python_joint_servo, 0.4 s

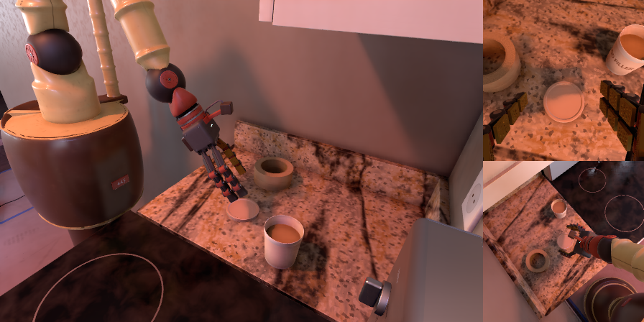R joints 1 1 49 103 118 14 35, 616 50 87, 55 21 -81, 46 -88 9, 106. Torso joints 308. Camera 903 -422 474, -44 74 -51, 85 53 3
arm.servo_j([0.019, 0.014, 0.854, 1.792, 2.061, 0.249, 0.610])
arm.gripper.move(0.106)
torso.move(0.308)

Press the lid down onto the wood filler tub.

arm.servo_j([0.016, 0.040, 1.008, 1.643, 2.165, 0.263, 0.506])
